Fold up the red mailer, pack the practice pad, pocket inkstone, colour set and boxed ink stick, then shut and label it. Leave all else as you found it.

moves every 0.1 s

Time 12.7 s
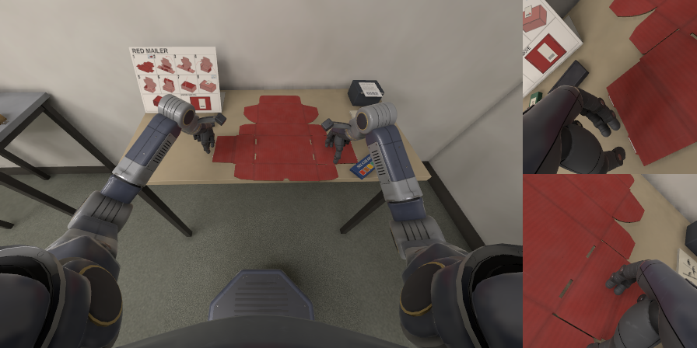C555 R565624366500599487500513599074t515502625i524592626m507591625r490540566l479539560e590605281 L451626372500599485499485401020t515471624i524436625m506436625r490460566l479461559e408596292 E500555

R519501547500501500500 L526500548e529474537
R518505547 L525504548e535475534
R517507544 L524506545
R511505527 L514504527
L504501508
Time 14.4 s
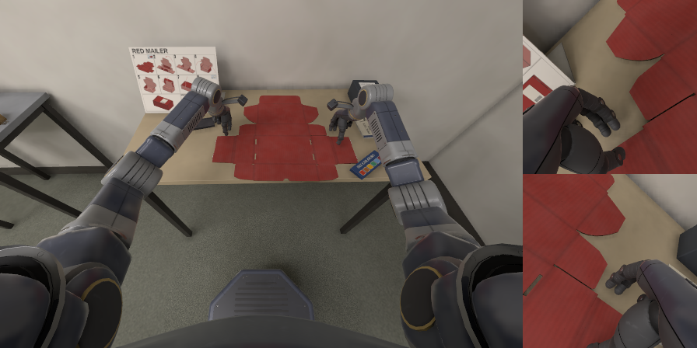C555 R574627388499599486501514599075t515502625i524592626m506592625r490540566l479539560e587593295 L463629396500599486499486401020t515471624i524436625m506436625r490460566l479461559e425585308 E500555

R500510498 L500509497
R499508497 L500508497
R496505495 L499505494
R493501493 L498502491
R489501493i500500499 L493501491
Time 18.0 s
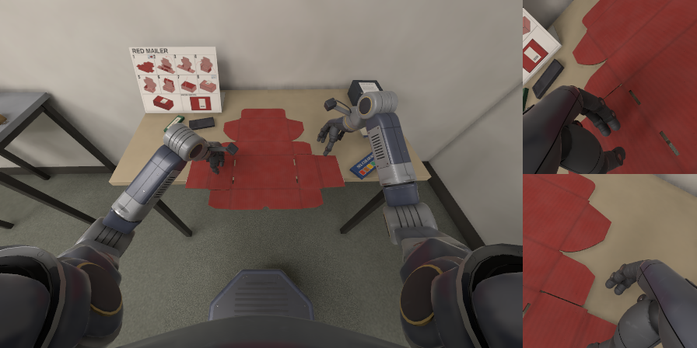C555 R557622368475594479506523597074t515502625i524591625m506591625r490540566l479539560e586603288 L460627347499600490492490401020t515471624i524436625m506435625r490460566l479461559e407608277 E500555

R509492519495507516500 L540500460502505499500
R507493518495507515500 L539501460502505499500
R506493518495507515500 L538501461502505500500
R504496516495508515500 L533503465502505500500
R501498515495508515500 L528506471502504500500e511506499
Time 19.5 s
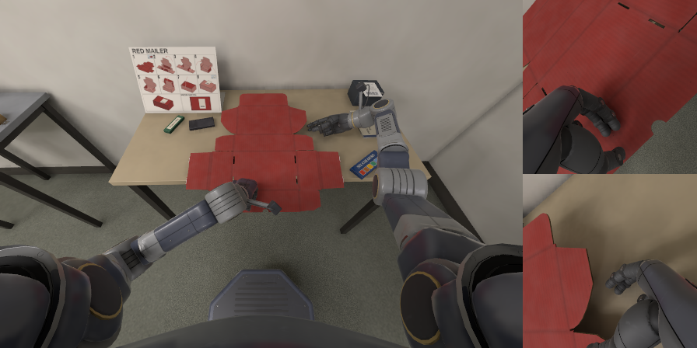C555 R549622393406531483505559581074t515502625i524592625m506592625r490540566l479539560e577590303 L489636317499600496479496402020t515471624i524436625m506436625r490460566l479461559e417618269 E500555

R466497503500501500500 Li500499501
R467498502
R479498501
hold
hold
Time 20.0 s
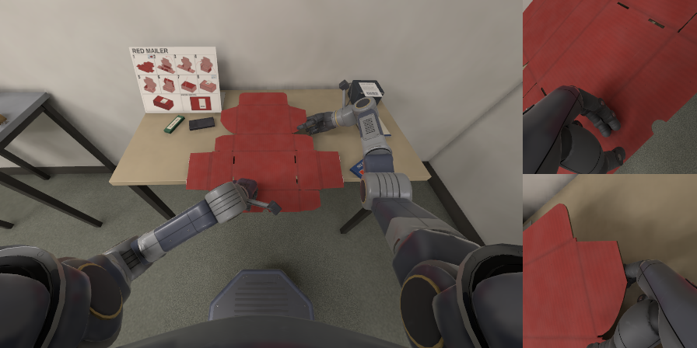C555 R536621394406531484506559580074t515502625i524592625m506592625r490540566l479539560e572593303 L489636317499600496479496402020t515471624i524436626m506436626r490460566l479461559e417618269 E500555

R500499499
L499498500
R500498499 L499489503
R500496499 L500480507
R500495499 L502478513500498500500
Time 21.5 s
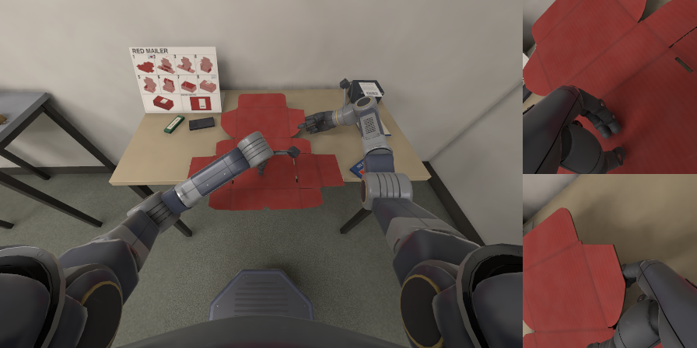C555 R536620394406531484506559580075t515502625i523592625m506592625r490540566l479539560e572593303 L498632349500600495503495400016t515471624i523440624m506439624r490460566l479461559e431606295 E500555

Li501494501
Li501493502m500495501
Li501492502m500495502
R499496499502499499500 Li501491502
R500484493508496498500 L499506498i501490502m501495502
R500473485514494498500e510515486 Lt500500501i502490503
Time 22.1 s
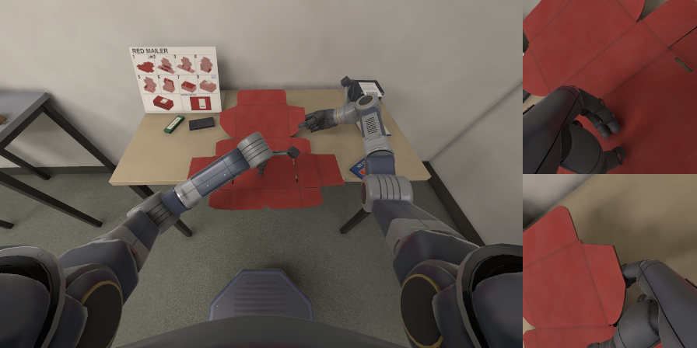C555 R536616392407534483503553585075t515502625i523593625m506592625r490540566l479539560e573594302 L498632349500600495503495400017t515471624i523439624m506437624r490460566l479461559e431607294 E500555

R501471480518494497500 Li502489503m501495503
R501474478519494497500 Lt499500501m501494503
R500478477518494497500i501497500 Li502488503
R500481476518494497500 L499507498499500500500t499501500
R500485475519494497500 Li502488503
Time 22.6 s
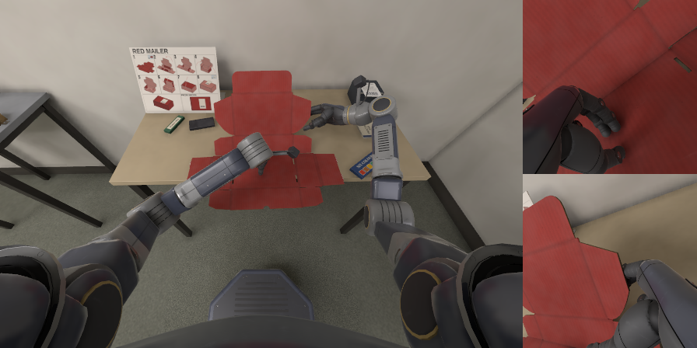C555 R537604381412545487496521598075t515502625i523592625m506592625r490540566l479539560e576606291 L498632349500600496503496400018t515470625i523438625m507436625r490460566l479461559e431607294 E500555

R500487474519494496500 Li502488503m500494503
R501489473518494495500i501497501
R501491471517494495500 Li502487503
R500493466515494493500
R500494462512494491500i501497500 Li502487502
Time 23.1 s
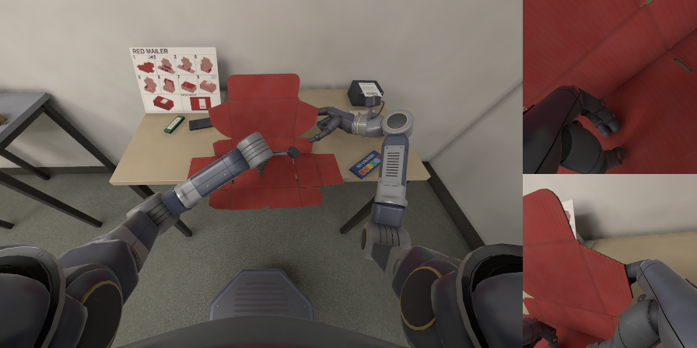C555 R538600367417556494488493599075t515502625i524592626m506592625r490540566l479539560e574615279 L498631349501600496503496400019t515471625i523438625m506436625r490460566l479461559e431607295 E500555

R500497460509495490500 Li503486502
R500501461507496490500i501497500
R499504463504497491500
R499505471502498494500
R500501500500499501500 Li502487502
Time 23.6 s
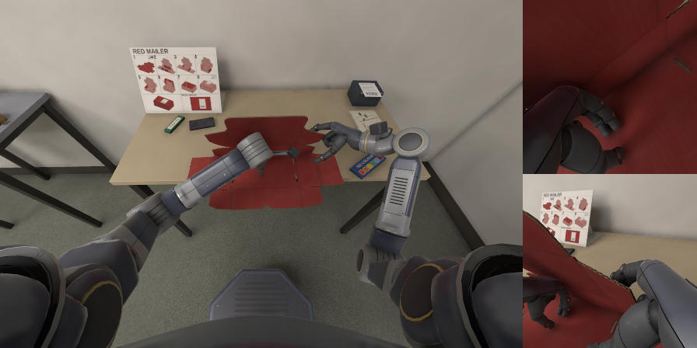C555 R539601347428569497481484597074t515502625i525591625m506592625r490540566l479539560e571622267 L498631350501600496503496400020t515471625i524436625m506436625r490460566l479461559e431607295 E500555

R500496531497500508500i500498500
R499496544494501510500
R499499542492503510500i499499500e510484526
R499502537489505509500
R499505532487506508500 Li502488502m501494502
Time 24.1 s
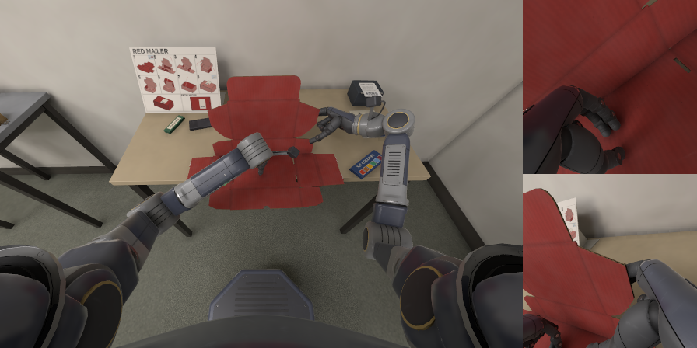C555 R538600368417555491487496599074t515502625i524590625m506592625r490540566l479539560e575615279 L498631350501600496503496400020t515471625i524435625m506436625r490460566l479461559e431607295 E500555

R498506530486506507500i499500501
R498508528486506506500
R498509526485506504500i500501500
R498510524484505503500
R500510522484505503500
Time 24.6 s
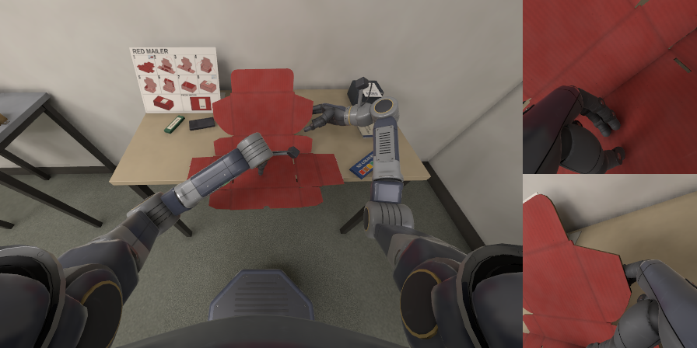C555 R537604380412545486495520598074t515502625i524591626m506592625r490540566l479539560e576607290 L498631350501600496503496400020t515471625i524435625m506436625r490460566l479461559e431607295 E500555

R505511519485505502500 Li502489502
R519511512486505502500
R529510504487504502500
R523506500492503501500 Lm500494502
R508502500497501500500 Li501489502
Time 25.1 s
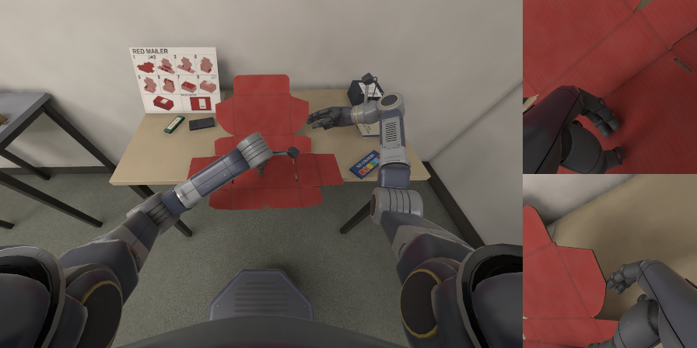C555 R546609386409537483501543590074t515502625i524591626m506592625r490540566l479539560e579599296 L498631349501600496503496400020t515471625i524435625m506436625r490460566l479461559e431607295 E500555

hold
hold
hold
Lm500494501
R497509493501500496500t500503500i500496500m500495500
R494525482503501489500
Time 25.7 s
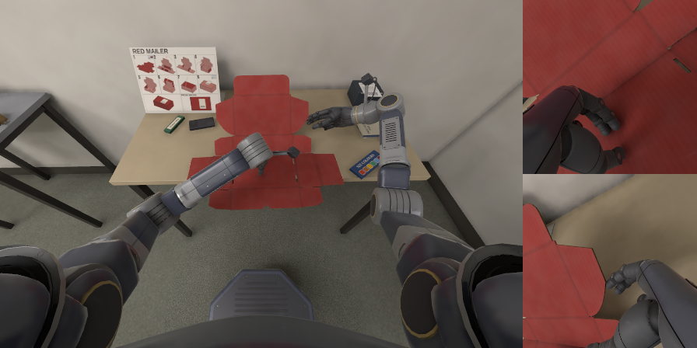C555 R546610385410539483502543590073t515503625i524591626m506591625r490540566l479539560e579601295 L498631349501600496503496400021t515471625i523435625m506434625r490460566l479461559e431607294 E500555

R493532473506501486500i500496500m500495500
R493527470508499486500t500503500i500496500m500496500 Li502489502m501497501
R494514470510497489500 Lm501498502
R496499470513494493500t500503500i500501500m500500499e498519471 Li502490502
R493496469514491494500t500503500i498498501m500500499 Lm500499502
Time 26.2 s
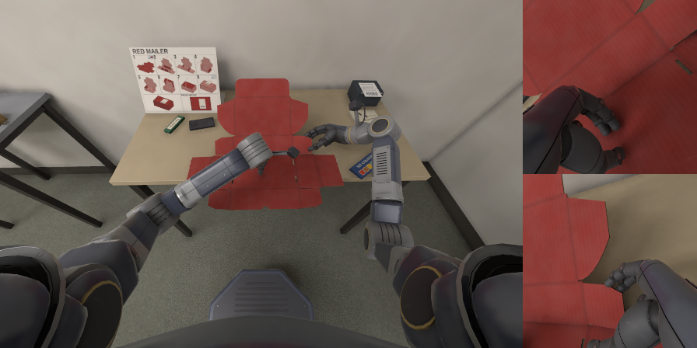C555 R545620370421560492508524597069t515507625i526593625m506587625r490540566l479539560e576615278 L498632349501600496503496400020t515471625i524436625m506435625r490460566l479461559e431607294 E500555

R489497472514490495500t500505500i497492501m500495500r500500499l500500499
R484501476513489495500t500506500i497488501m500493500r500500498l500500498
R479505480512488495500t500506500m500492500r500500497l500500497
R473509484510487493500t500507499i497484501m500494499 Li502489502
R469513487509487492500t500507499i497481502m500495499r500501498l501500498
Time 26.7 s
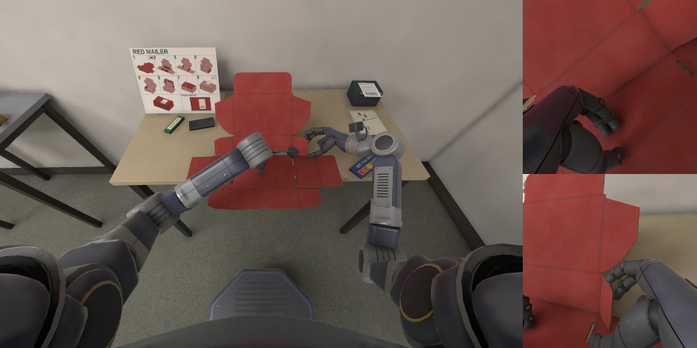C555 R539617361428570500494494600060t515515625i528598624m506582625r490540564l478539557e571622268 L498631350500600496504496400021t515471625i524435626m506435626r490460566l479461559e431607295 E500555

R468516493508487490500t500495500i496485502m500503501r500500502l500500502
R469517498506488489500i495488501m501505501r500500502l500500502 Li502490502m500498501
R470519503504490488500i495491500m502508502
R471523507502492488500i494488501m502510503r500500501l501500501 Lm500499501
R472524504499493490500i493483501m502512503r500500501
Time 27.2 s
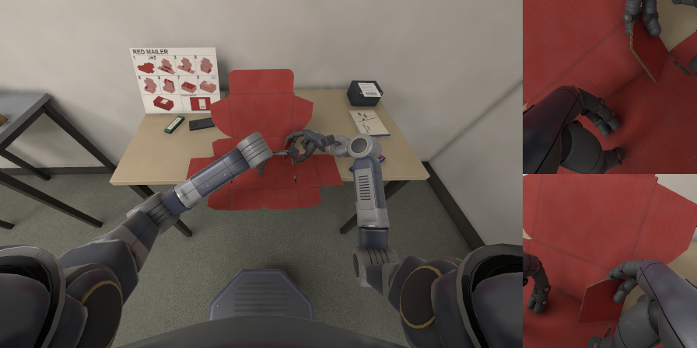C555 R527622362443582504477479595062t515510625i528597624m504577624r490540565l478539559e568623268 L497631350500600496504496400021t515471625i524435626m506435626r490460566l479461559e431607295 E500555

R479522499496494494500t500499500i493478501m503513503 Li502491502
R491515493493496501500i493471501m503515503 Lm501499501
R506506488490498509500i493467501m504517503
R518501488488501512500i493465500m504518503 Li502491502
R527498494487505512500i492465498m505519502 Li502492501
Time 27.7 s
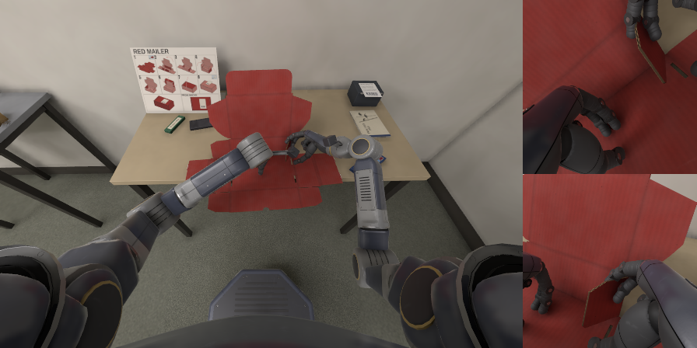C555 R529620360438578501480482596060t515509625i527591625m504577624r490540566l479539559e569623267 L498631350501600496503496400020t515471625i524435626m507436626r490460566l479461559e431607295 E500555

R535497498487507510500i492470497m505520502 Lm500499500
R543495498487508509500m506520502e515494503 Li501492501
R537493498490506506500i497493499m505506500
R519495498i502514503m499492499 Lm500497501
R504498499499500501500i504521503m497487499
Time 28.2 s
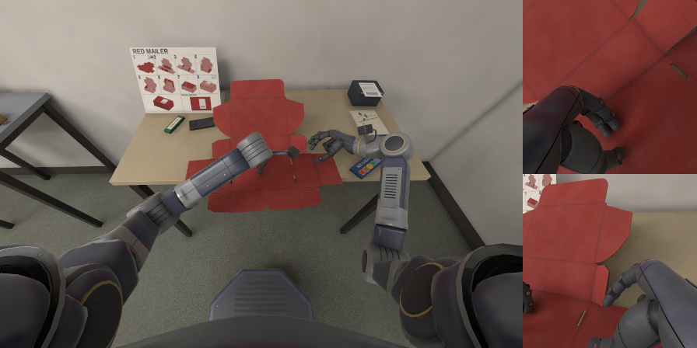C555 R545618358428570496492496600056t515509625i519562622m510598627r490540566l479539559e574621267 L498631350501600496504496400020t515471625i524436625m507436625r490460566l479461559e431607294 E500555

Ri504519502
Rm498494500
Ri501504500m499498500 Li501492502
R497504508496502501500 Lm499498501
R493510523490504503500 L499509497
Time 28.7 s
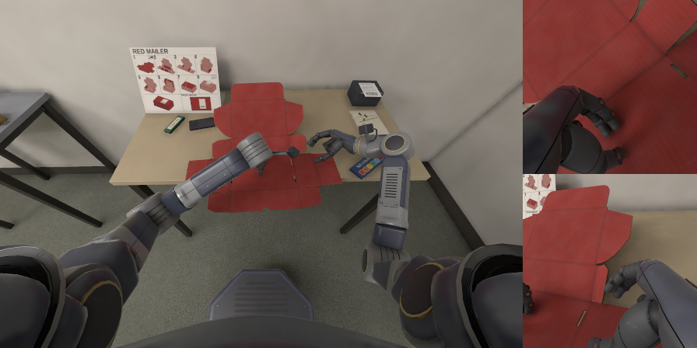C555 R545618359427569496493499600060t515509625i523584625m506585626r490540566l479539559e574621268 L498632350501600496503496400020t515471625i524435625m506436625r490460566l479461559e431607295 E500555

R488511523490503503500 L499510498
R482506509497500500500 L500511498m500498501
R476503494504496498500 L500512497
R477498488510493496500
R478499488513492494500 Lm501497501
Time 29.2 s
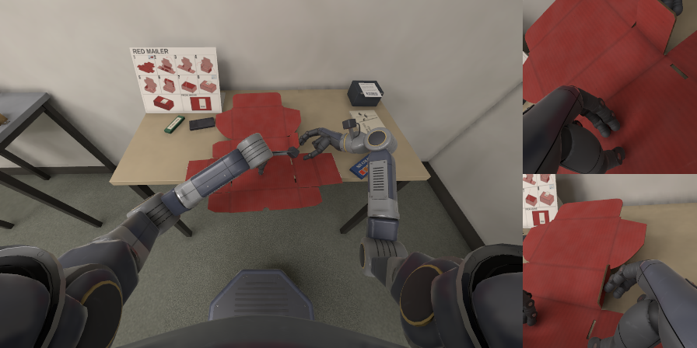C555 R536620362428569493490499599060t515509625i524584625m506585626r490540566l479539559e573620271 L498632350501600497504497400019t515471625i523436625m506436625r490460566l479461559e431607294 E500555

R476502490513491492500 Lm501497501
R480502494509492494500 Lt501500499
R490501497504496497500 Li502491502
hold
Lm500496502
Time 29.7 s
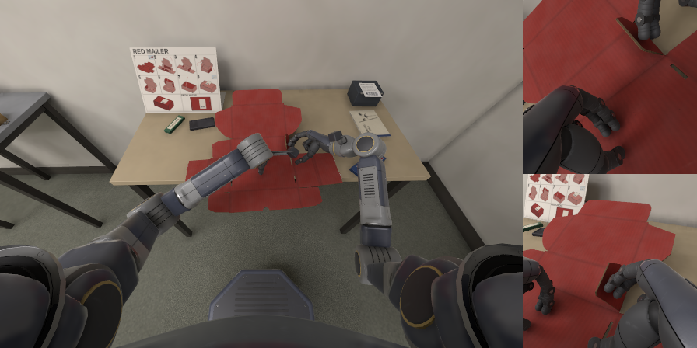C555 R529621360435576496479487597060t515509625i524584625m506585626r490540566l479539559e570622268 L498632350501600497504497400019t515470624i523436625m506436625r490460566l479461559e431607294 E500555

Lt500500501i502490503
hold
R494504503502498498500
R483510507504494495500i500500501 Li503490502
R476515509505493493500
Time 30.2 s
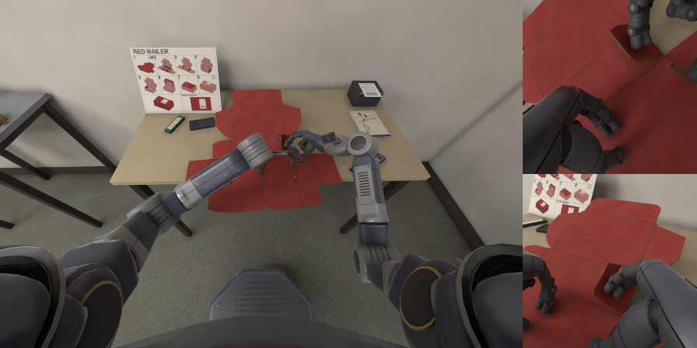C555 R525624362439579496473484595060t515509625i524584626m506585626r490540566l479539559e570622270 L498632350501600497504497400019t515471625i524436626m506436625r490460566l479461559e431607295 E500555

R477518507505495493500
R484515504503497495500
Li503489502
R499502500i500500499m501500500
hold
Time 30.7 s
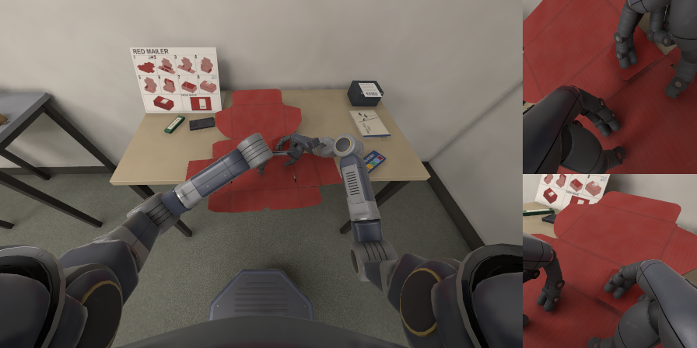C555 R520628363443582496469483593060t515509625i524584626m506584625r490540566l479539559e568622271 L498632350501600497504497400019t515470625i524436625m506436625r490460566l479461559e431607295 E500555

hold
R514489497498502504500 Li502489502
R528479494495505509500m500501500
R534480496492508510500 Li502488502
R534486499491509509500
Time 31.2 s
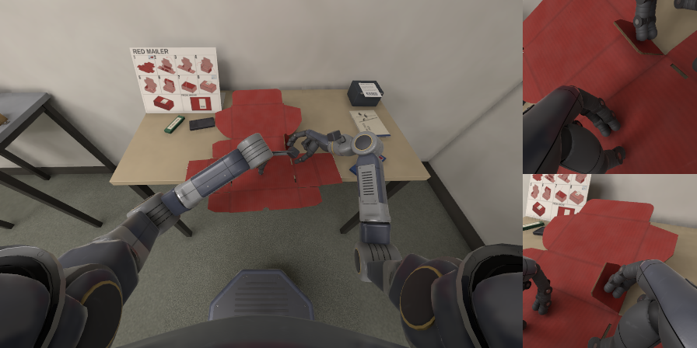C555 R531621361434575495479488597060t515509625i524584625m507585625r490540566l479539559e570622270 L498632350501600497504497400020t515470625i524436625m506435625r490460566l479461559e431607295 E500555

R538489500490509507500m499500500
R540491498491507506500e515494503
R527495498494504503500
hold
R500500501 Li503488502
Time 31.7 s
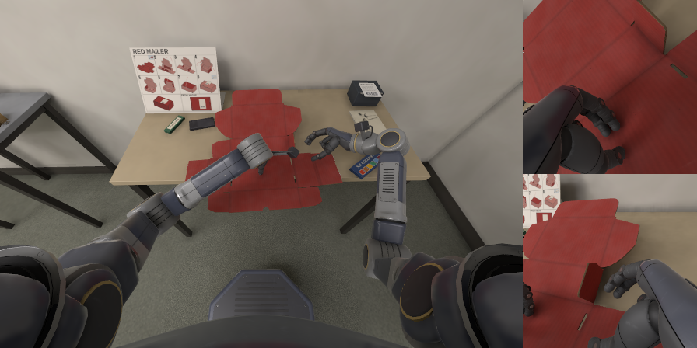C555 R544618361428569494489497599060t515509625i524584625m506585625r490540566l479539559e575620270 L498632350501600497504497400020t515470625i524436625m506435625r490460566l479461559e431607295 E500555

hold
hold
R503501512494502503500t500495500i500505500m500504500 Lm501497502
R508502525487504507500m500505500
R510503530484505508500
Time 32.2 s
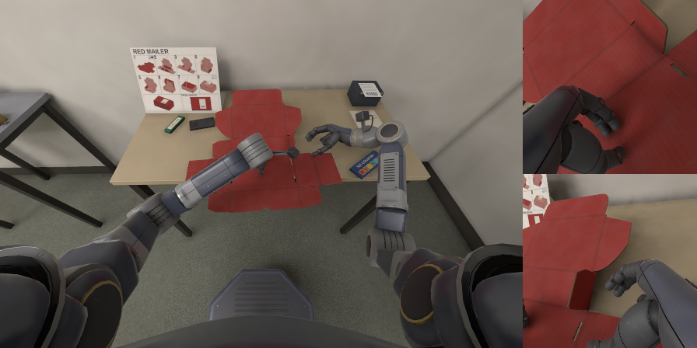C555 R545618366425565489491506599067t515506625i524588625m506588625r490540566l479539559e577616276 L498632350501600497504497400020t515470625i524436625m507435625r490460566l479461559e431607295 E500555

R509503529484506507500
R507502529484506507500 Li502488503
R506502529484506508500 Lt499500499
R502503530485506508500
R496505530485505507500 Lm500498502
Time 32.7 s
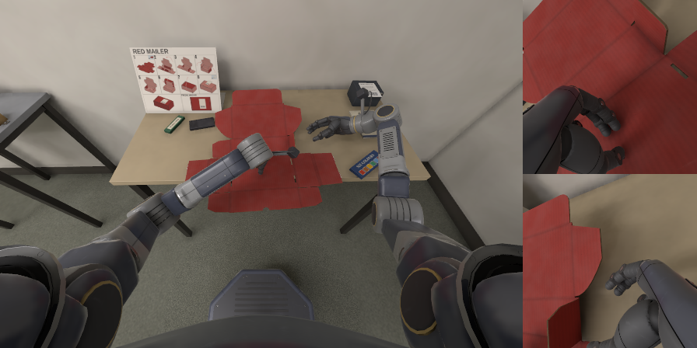C555 R548619383414546479498537593070t515505625i524589625m506590625r490540566l479539559e580603292 L498632350501600497504497400020t515470624i524436626m507435625r490460566l479461559e431607295 E500555

R491505530485505506500
R487504530485506507500 Li502487502
R478504524487505506500 Lm500497501
R470502517491503504500
R471495506499501501500
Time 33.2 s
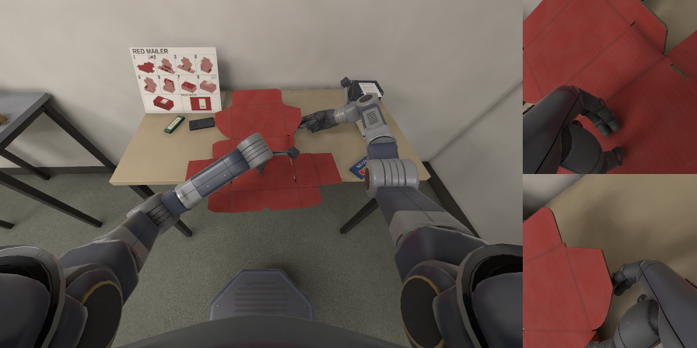C555 R536619395408532477499557582070t515505625i524589625m506590625r490540566l479539559e573586308 L498632350501600497504497400020t515471624i523436625m506436625r490460566l479461559e431607294 E500555

R478485494507499499500
R489479484512497498500
R498474479516495498500e511528477 Li503486502
R502476478518495498500
R502480477518495499500
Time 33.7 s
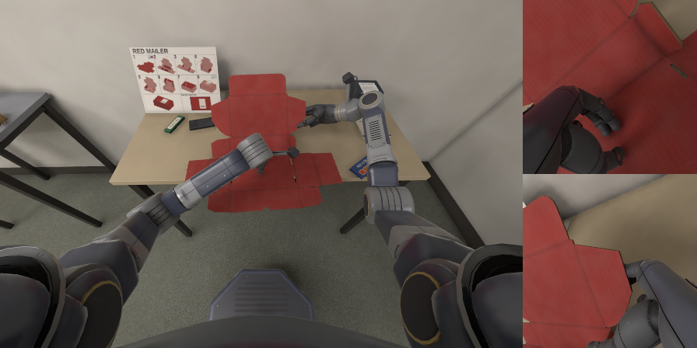C555 R533608386411541481495533594070t515505625i523589625m506590625r490540566l479539559e575600298 L498631350501600497504497400020t515471624i524436625m506435625r490460566l479461559e431607294 E500555

R502483477517495499500
R502485477517495498500
R502490484512496498500 Lm500498502
R502496494
R503502507495501501500i501500501
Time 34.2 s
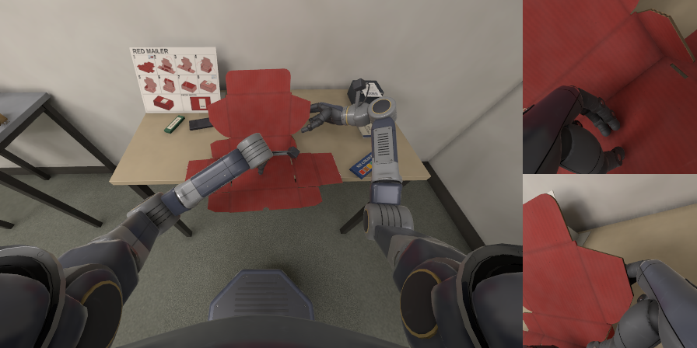C555 R534603379413547485490513599070t515505625i523589625m506590625r490540566l479539559e576608290 L498631350501600497504497400020t515471624i524436625m506435625r490460566l479461559e431607295 E500555

R504507516487503502500
R514510517485503502500 Li503487503
R526510511487503501500i500499500
R526510497495502498500 Lm500498502
R518510483504500494500i499500499
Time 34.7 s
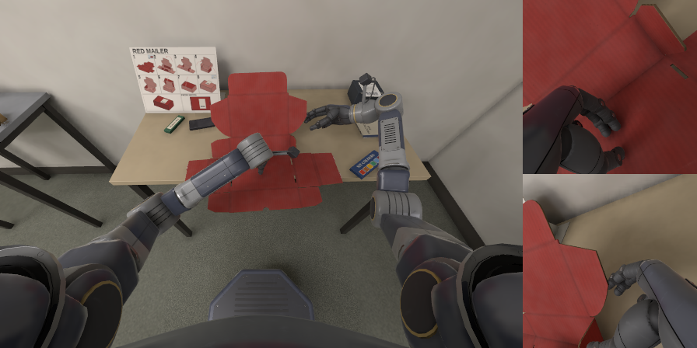C555 R543607383412542480494532594070t515504625i524590626m506590625r490540566l479539559e579601295 L498631350501600497504497400019t515471624i524436626m506436625r490460566l479461559e431607294 E500555

R509510473511498491500
R502509468514496490500 Li503486502
R499509467515495490500
R499509467515496490500 Li503486502
R500509466514496490500e494522465 Lm500498501
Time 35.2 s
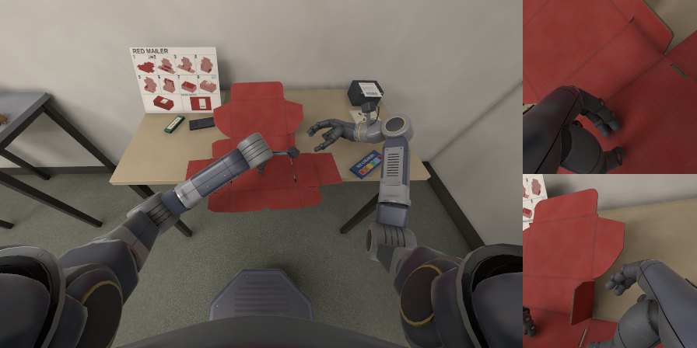C555 R546613367422562489493509599070t515504625i523590625m506590625r490540566l479539559e577615278 L498631350501600497504497400020t515471624i524436626m506436626r490460566l479461559e431607295 E500555

R499509467513496491500
R499505479509497494500
R499502493 Li503486502
Lm500499501
hold
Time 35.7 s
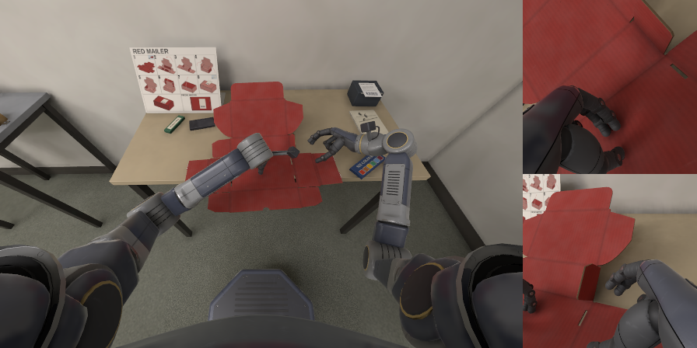C555 R546616358428570495489497599070t515504625i523590625m506590625r490540566l479539559e575620269 L498631350501600497504497400020t515471624i524436625m506436625r490460566l479461559e431607295 E500555

hold
hold
R500500500e493501503
Re489502505
R500499498501498497500t500492500i500508500m500508500
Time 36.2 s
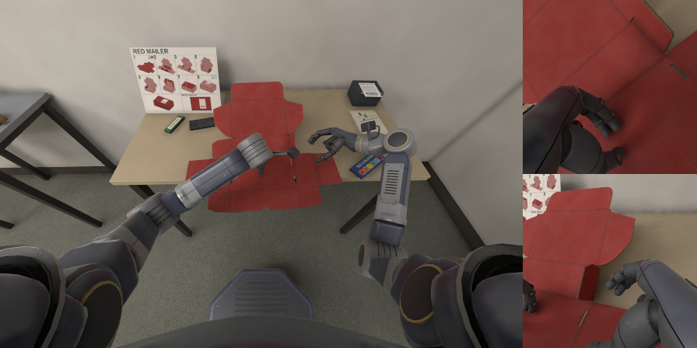C555 R546616358428569494489497599070t515504625i523590625m506590625r490540566l479539559e572621270 L498631350501600497504497400020t515471624i524436625m506436625r490460566l479461559e431607295 E500555

R501495493503495491500t500484499i500515500m500516500 L499512497497503501500
R502491490504492486500t500485498i500514499m500515500 L499512497497506501500
R502490489505491485500 L498512496498506500500
R502490488505491485500i500502499 L498508496498505500500
R502491488505492485500 L499501497i503486502
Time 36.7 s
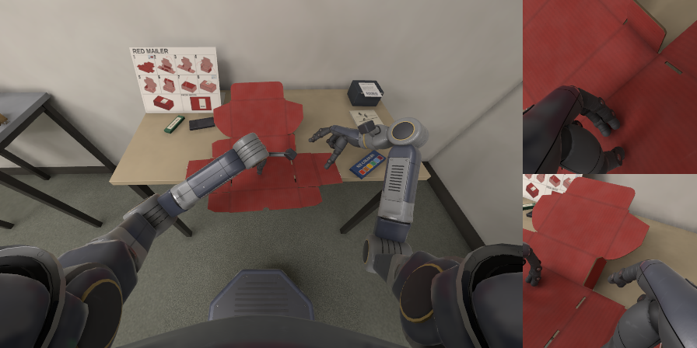C555 R548611352450586492473493596096t515488623i523602626m506606626r490540566l479539559e575619272 L498631350501600497496497400021t515471624i524433626m506435626r490460566l479461559e429607294 E500555

R501490488505492485500 L499496498497502501500e498494505
R500490487504491485500 L498492499498505501500i502492501
R497490485504491485500 L497491500500510500500i499504499m500501499
R492492482505492487500 L496494501500515500500i497512499
R484493478504493488500 L495498502500518500500i497512498m500501499
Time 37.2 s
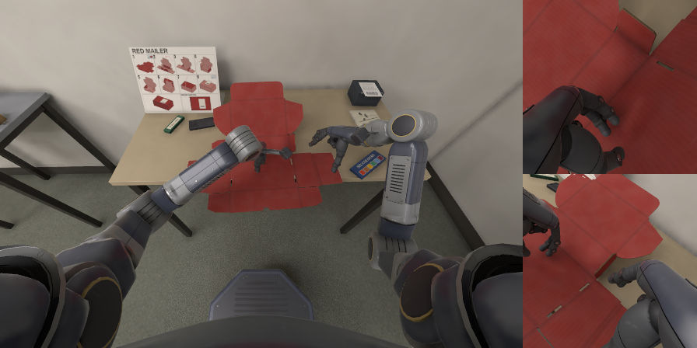C555 R547607344476597495457494590096t515488623i523602625m506606625r490540566l479539559e578617274 L497628350499600495478495403023t515471624i525430627m506435626r490460566l479461559e426605294 E500555

R477495476503494490500 L494499504500518500500
R469497473503495491500 L494500504500518500500
R462498469502496492500e492504498 L495500503500519500500i500501500
R458499467502496493500e491504500 L495499503500519499500
R456500466502496494500e488504502 L495499503500519499500
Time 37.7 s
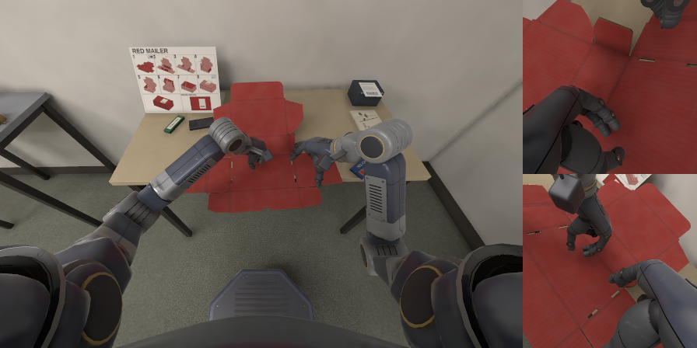C555 R529606328492600498449497586096t515488623i523602625m506606625r490540566l479539559e574619273 L494628352497600495446495416020t515471624i524435626m506436625r490460566l479461559e420604293 E500555

R458502466503496495500e486505499 L495499504500519500500
R462506467504496497500e485509489 L495499504500518500500
R469512469506497500500e481516472 L496500503500518500500
R477517471507497503500e475522448 L496500503501517500500
R483519474508497504500 L496499502501515500500
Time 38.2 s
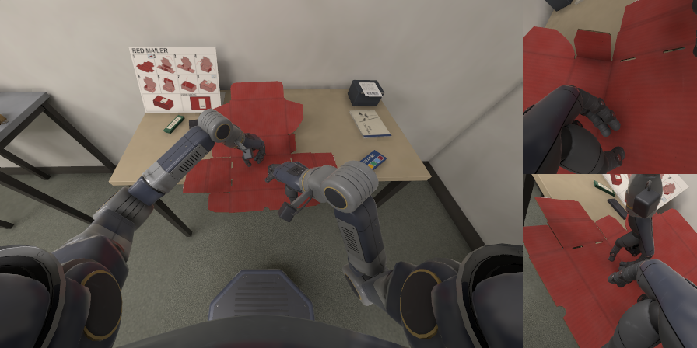C555 R512612312493599508444489582096t515488623i523602625m506606625r490540566l479539559e564626260 L492628355496600497421495439020t515471624i524436626m506436625r490460566l479461559e417600294 E500555

R489517480508498504500 L497499502500512500500
R494515484507499505500 L498500501500509500500
R497516486507499505500 L499500501500508500500e498495503
R497517487507499504500e457475422 L498500501500508500500
R496519485507498505500e471465428 L498501501500507500500
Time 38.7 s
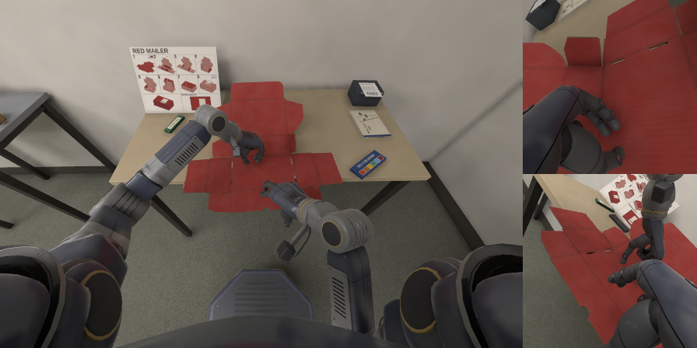C555 R509620306485597520443475579096t515488623i523602625m506606625r490540566l479539559e540623216 L490628356495600498413495452020t515471624i524436626m506436625r490460566l479461559e416598296 E500555

R496523482508498507500 L499504501500506500500
R498526481510498507500 L499506500500505500500
R498529481511498507500 L500509499500504500500
R498533484511499507500 L500512500
R499536487511499507500 L500512500
